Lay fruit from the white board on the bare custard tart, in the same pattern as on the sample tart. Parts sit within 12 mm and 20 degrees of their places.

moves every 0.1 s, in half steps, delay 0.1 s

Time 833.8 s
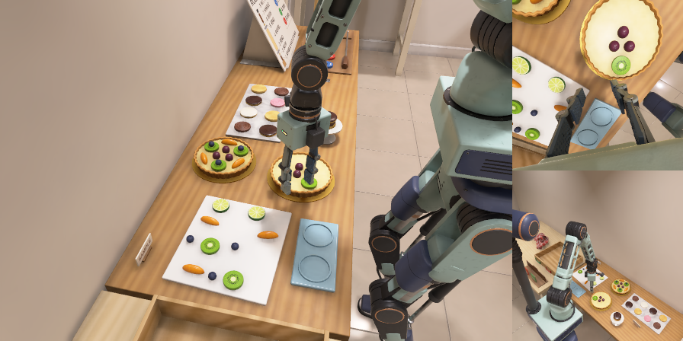C541 R524646405500600500583500555054e562498406

R441500412498490501500
R442502413498490501500
R442502413498488501500
R442504413500488500500
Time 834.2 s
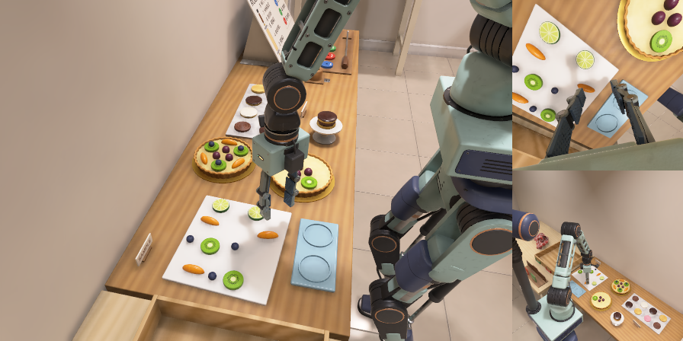C541 R513646388500600500579500561054e559504396

R442508413500490500500
R444510415498490501500
R447514420500488503500
R453518430500488503500
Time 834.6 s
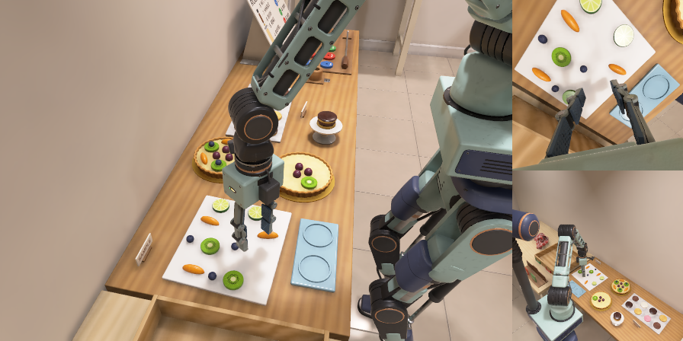C541 R501648370501600501574499567054e555514386

R461520442498490501500
R473518460498492501500
R484516475498492501500
R493510488
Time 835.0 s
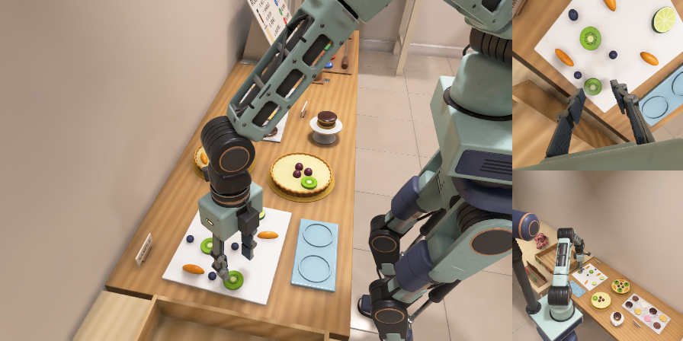C541 R494652358501600501568499573054e552523382

hold
R498500501
hold
R500502500
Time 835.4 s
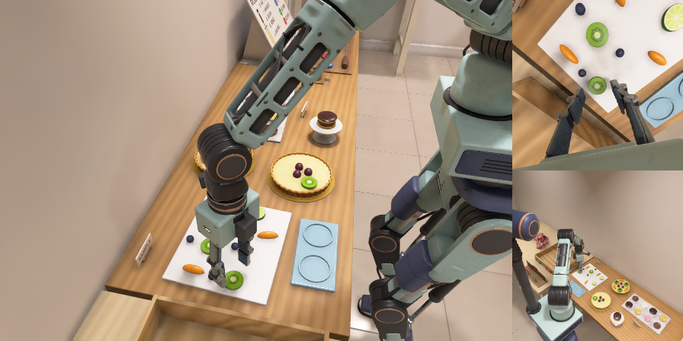C541 R493653357500600500568500574054e552523382

R500514500
R500528500
R500530500
R500524500
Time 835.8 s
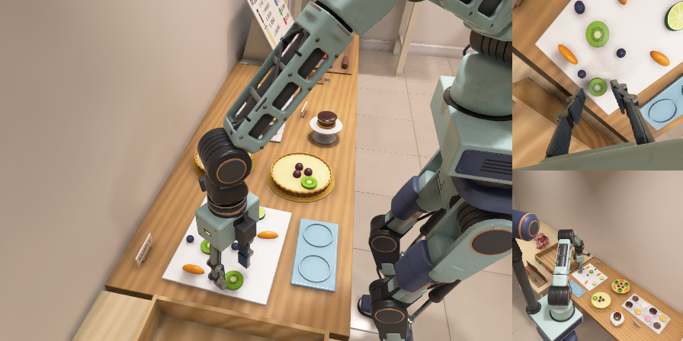C541 R493657357500600500568499573054e550526381

R500516500
R500508500
hold
R500500500498500501479
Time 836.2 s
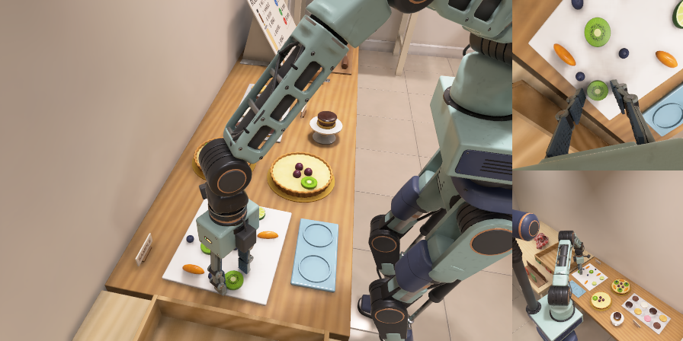C541 R493659357500600500568500573054e550528381

hold
R500500500500500500500
hold
hold
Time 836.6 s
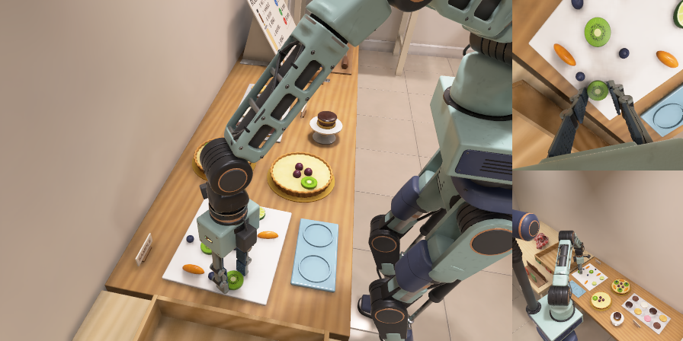C541 R493659357500600500568500573039e550527381

hold
R500498500
R500488500
R501474502
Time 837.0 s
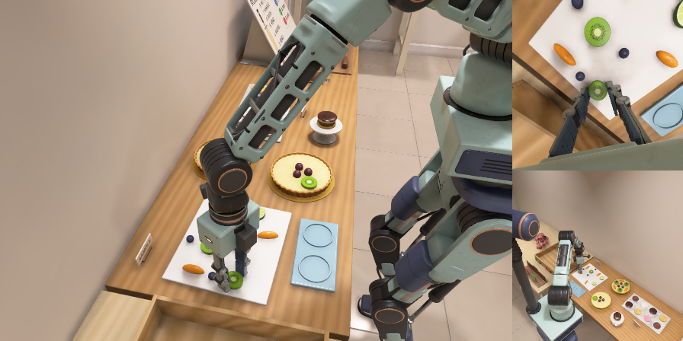C541 R493658357500600500568500573035e550527381

R504458512500496500500
R510450527500492500500
R518454554500490500500
R528466577500488500500
